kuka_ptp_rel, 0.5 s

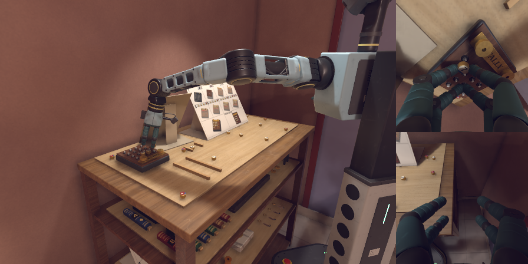R joints 104 84 -117 134 -123 30 -59, 481 -191 150, 65 46 -61, 58 -82 0, 49, tips 19 -32 131, 19 32 131, -19 32 131, -19 -32 131. L joints 64 109 -88 65 -82 62 129, 204 793 79, 3 25 -97, -99 14 0, 13, tips 18 16 130, 19 -13 130, -19 -4 129, -19 7 129. Torso joints 745. Base. Camera -672 802 418, 92 -22 -33, -23 -97 0

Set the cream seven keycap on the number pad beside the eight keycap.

R: GRIP(48.1)
L: PTP_REL {A1 -0.15, A2 -0.57, A3 -1.77, A4 -0.40, A5 0.91, A6 -1.71, A7 -0.10}
L: GRIP(0.0)
